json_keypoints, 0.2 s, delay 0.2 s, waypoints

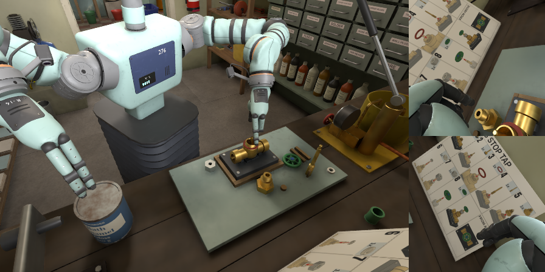R 393 -407 294, 0 0 -100, 100 0 0, 81, tips 13 -10 103, 18 89 104, 3 90 105. L 487 -5 153, 0 0 -100, -62 78 0, 61, tips 13 11 103, 13 -89 104, 5 -36 62. Base. Camera 679 -439 533, -49 58 -66, 77 63 -2
{"right": {"points": [393.1, -406.9, 414.4, 342.6, -406.7, 294.5, 443.2, -406.7, 294.3], "thumb": [12.6, -10.3, 103.3], "index": [17.8, 89.0, 104.3], "middle": [3.4, 89.6, 105.3]}, "left": {"points": [486.5, -4.6, 273.0, 461.5, 26.9, 153.0, 511.9, -36.0, 153.0], "thumb": [13.2, 10.5, 103.2], "index": [13.1, -89.0, 103.8], "middle": [5.4, -36.3, 62.0]}, "base": [0.0, 0.0, 0.000]}

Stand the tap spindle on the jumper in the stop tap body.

{"right": {"points": [392.9, -406.9, 414.4, 342.5, -406.8, 294.5, 443.1, -406.8, 294.4]}, "left": {"points": [501.5, 1.9, 273.0, 481.5, 26.1, 152.8, 521.5, -23.9, 153.1], "thumb": [12.8, -3.6, 104.4], "index": [13.2, -79.2, 105.0], "middle": [5.4, -36.3, 61.2]}, "base": [0.1, -0.3, 0.000]}
